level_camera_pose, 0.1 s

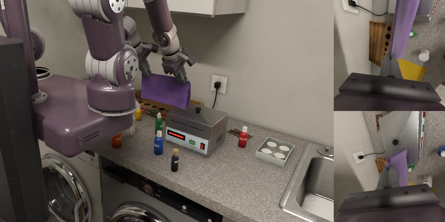R 74 303 1009, 34 82 47, -47 58 -67, 4. L -69 308 1104, 32 82 46, -48 57 -67, 4. Base. Camera 579, 2 40 92, 100 -5 0
R518576502534582547453558433004 L483577526532582546452557433004 B500500500

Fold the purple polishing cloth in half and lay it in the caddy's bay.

R518576503535581547453558433000 L482577526532582547452557433000 B501505500
